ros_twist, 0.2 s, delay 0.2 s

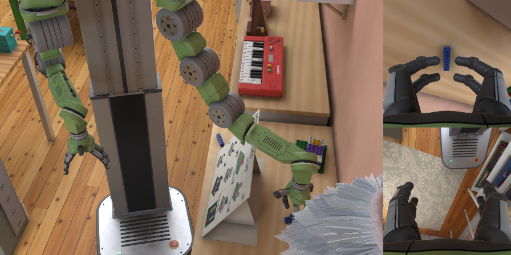R 158 -165 876, 1 -1 -100, 0 100 -1, 126, tips 18 -74 147, 18 74 147, -18 74 147, -18 -74 147. L 423 542 772, 0 0 -100, -100 -7 0, 25, tips 19 21 131, 18 -21 131, -18 -21 130, -18 21 131. Base. Camera 1345 41 2109, -72 11 -68, 17 99 -2

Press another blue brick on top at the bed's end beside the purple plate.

right_twist: {linear: {x: 0.000, y: 0.000, z: 0.000}, angular: {x: 0.00, y: 0.00, z: 0.00}}
right_gripper: {position: 0.126}
right_thumb: {thumb_x: 0.000, thumb_y: 0.000, thumb_z: 0.000}
right_index: {index_x: 0.000, index_y: 0.000, index_z: 0.000}
right_middle: {middle_x: 0.000, middle_y: 0.000, middle_z: 0.000}
right_ring: {ring_x: 0.000, ring_y: 0.000, ring_z: 0.000}
left_twist: {linear: {x: 0.001, y: 0.004, z: -0.042}, angular: {x: -0.01, y: -0.01, z: -0.04}}
left_gripper: {position: 0.025}
left_thumb: {thumb_x: 0.000, thumb_y: 0.000, thumb_z: 0.000}
left_index: {index_x: 0.000, index_y: 0.000, index_z: 0.000}
left_middle: {middle_x: 0.000, middle_y: 0.000, middle_z: 0.000}
left_ring: {ring_x: 0.000, ring_y: 0.000, ring_z: 0.000}
cmd_vel: {linear: {x: 0.000, y: 0.000}, angular: {z: 0.00}}
